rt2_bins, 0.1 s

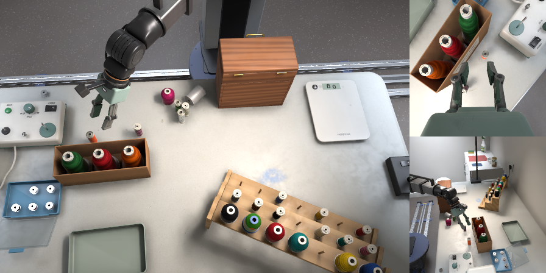R 620 -484 130, 36 -43 -83, -77 -64 0, 39. Camera 1088 -258 1003, -41 6 -91, 7 100 3

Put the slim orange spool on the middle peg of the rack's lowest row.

0 128 124 120 128 128 128 150
